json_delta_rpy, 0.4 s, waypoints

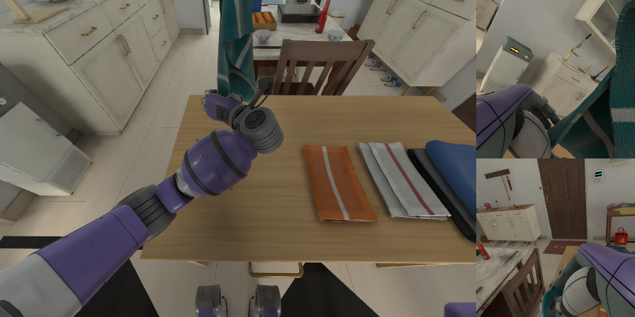R 620 -9 1260, 67 1 -74, 3 -100 1, 0, tips 9 40 124, 22 49 125, 5 54 126, -13 47 122. L 610 36 931, 93 -11 -34, -11 -99 0, 51, tips 15 -15 124, 21 -80 125, 4 -82 125, -12 -80 122. Base. Head 0 54. Camera 182 0 1213, 58 0 -81, 0 -100 0

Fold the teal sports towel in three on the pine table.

{"right": {"position": {"x": -0.3, "y": -0.1, "z": 0.2}, "thumb": {"thumb_x": 12.6, "thumb_y": 45.4, "thumb_z": -27.2}, "index": {"index_x": -4.4, "index_y": -25.6, "index_z": -14.2}, "middle": {"middle_x": 0.5, "middle_y": -16.6, "middle_z": -8.8}, "ring": {"ring_x": 0.1, "ring_y": 0.1, "ring_z": -0.5}}, "left": {"grip": 0.44, "thumb": {"thumb_x": -0.4, "thumb_y": -1.4, "thumb_z": -0.2}, "index": {"index_x": 0.0, "index_y": 3.4, "index_z": 0.5}, "middle": {"middle_x": 0.0, "middle_y": 5.0, "middle_z": 0.5}, "ring": {"ring_x": 0.0, "ring_y": 2.2, "ring_z": 0.0}}, "base": {"forward": -0.2, "left": -0.2, "turn_left": 0.0}}
